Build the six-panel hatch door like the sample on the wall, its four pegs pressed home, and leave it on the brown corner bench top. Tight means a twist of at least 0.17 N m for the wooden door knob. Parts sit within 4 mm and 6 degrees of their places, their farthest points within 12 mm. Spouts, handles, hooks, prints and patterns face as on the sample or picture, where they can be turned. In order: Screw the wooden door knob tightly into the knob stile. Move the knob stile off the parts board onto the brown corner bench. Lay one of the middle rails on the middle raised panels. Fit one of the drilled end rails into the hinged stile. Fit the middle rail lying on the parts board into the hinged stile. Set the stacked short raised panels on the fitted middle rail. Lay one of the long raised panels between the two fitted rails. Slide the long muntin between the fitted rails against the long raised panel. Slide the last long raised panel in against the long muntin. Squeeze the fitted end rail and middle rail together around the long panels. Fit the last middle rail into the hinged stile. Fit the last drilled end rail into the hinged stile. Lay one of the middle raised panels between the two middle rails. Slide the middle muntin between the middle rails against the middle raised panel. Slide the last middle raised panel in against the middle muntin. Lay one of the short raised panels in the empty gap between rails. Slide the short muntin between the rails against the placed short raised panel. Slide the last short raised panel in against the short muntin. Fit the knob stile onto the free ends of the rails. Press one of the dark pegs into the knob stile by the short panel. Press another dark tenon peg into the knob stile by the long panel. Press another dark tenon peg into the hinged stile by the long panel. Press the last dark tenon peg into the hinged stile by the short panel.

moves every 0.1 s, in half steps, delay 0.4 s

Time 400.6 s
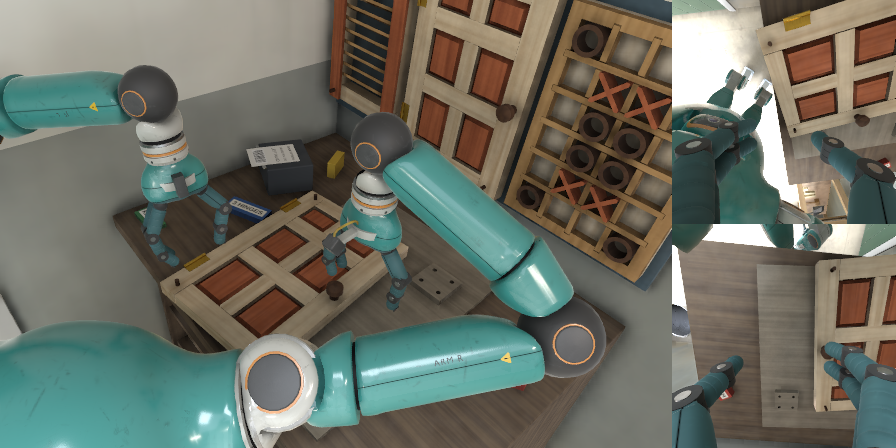C540 R517636378500600500426500567089t500446646i512552647m488552647e569614339 L452633392517598486585493552059t500539646i512462647m488462647e372598410

hold
hold
hold
hold
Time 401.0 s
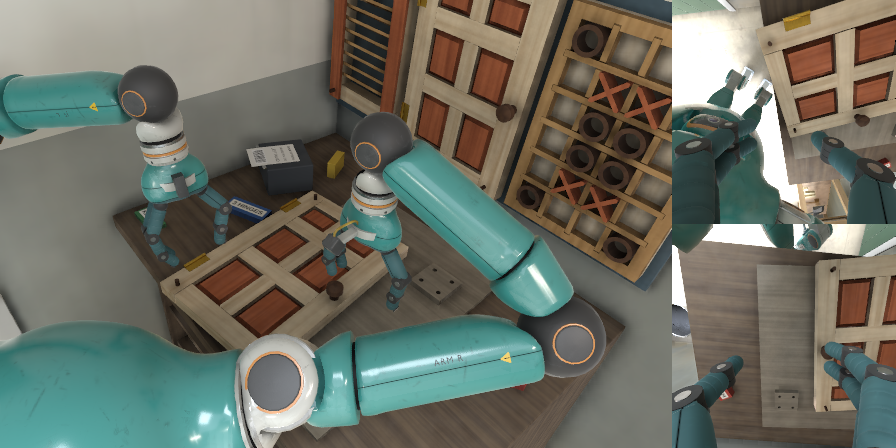C540 R517636379500600500426500567089t500446646i512552647m488552647e569614339 L452633392517598486585493552059t500539646i512462647m488462647e372598410

done
